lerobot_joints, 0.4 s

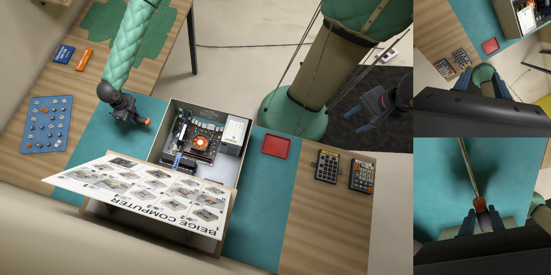R joints 82 46 -113 56 115 -65 72, 918 -543 101, -7 21 -98, -94 -35 -1, 31. L joints 97 60 -95 134 90 -76 53, 585 169 420, 9 -19 -98, -37 -92 14, 47. Torso joints 914. Base. Camera 1111 17 1138, -28 -23 -93, -61 80 -1
{"right_j1.pos": 82.1, "right_j2.pos": 46.0, "right_j3.pos": -113.3, "right_j4.pos": 56.5, "right_j5.pos": 115.2, "right_j6.pos": -64.9, "right_j7.pos": 72.1, "right_grip.pos": 28, "left_j1.pos": 96.5, "left_j2.pos": 59.8, "left_j3.pos": -95.0, "left_j4.pos": 134.5, "left_j5.pos": 90.0, "left_j6.pos": -75.7, "left_j7.pos": 53.4, "left_grip.pos": 42, "t1.pos": 914.0, "forward.pos": 0.0, "left.pos": 0.0, "turn_left.pos": 0.0}

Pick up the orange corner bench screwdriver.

{"right_j1.pos": 89.0, "right_j2.pos": 51.9, "right_j3.pos": -112.7, "right_j4.pos": 72.1, "right_j5.pos": 115.6, "right_j6.pos": -66.6, "right_j7.pos": 84.1, "right_grip.pos": 19, "left_j1.pos": 94.2, "left_j2.pos": 58.3, "left_j3.pos": -94.5, "left_j4.pos": 132.0, "left_j5.pos": 92.9, "left_j6.pos": -72.3, "left_j7.pos": 55.7, "left_grip.pos": 42, "t1.pos": 914.9, "forward.pos": -0.1, "left.pos": 0.1, "turn_left.pos": 0.0}
